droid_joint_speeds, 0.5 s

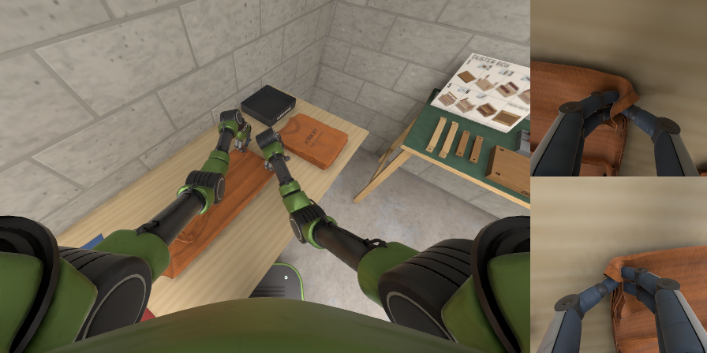R joints -23 28 77 -28 -87 -123, 625 -36 20, -10 7 -99, -79 60 12, 2, tips 0 -8 142, 12 10 145, -12 12 145. L joints -7 44 49 18 -65 145, 746 117 20, -9 7 -99, 78 -61 -12, 0, tips 0 6 142, 12 -7 144, -12 -7 144. Torso joints 569. Base. Head 0 58. Camera 104 0 761, 53 0 -85, 0 -100 0

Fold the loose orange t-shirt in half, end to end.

[-0.10, -0.05, 0.23, -0.17, -0.12, -0.02, 1.00, 0.000, 0.000, 0.000, 0.000, 0.000, 0.000, 0.000, 0.000, 0.000, 0.05, -0.18, 0.48, 0.09, -0.16, 0.02, 1.00, 0.000, 0.000, 0.000, 0.000, 0.000, 0.000, 0.000, 0.002, 0.000, 0.000, 0.000, 0.000, 0.000, 0.00, 0.00]
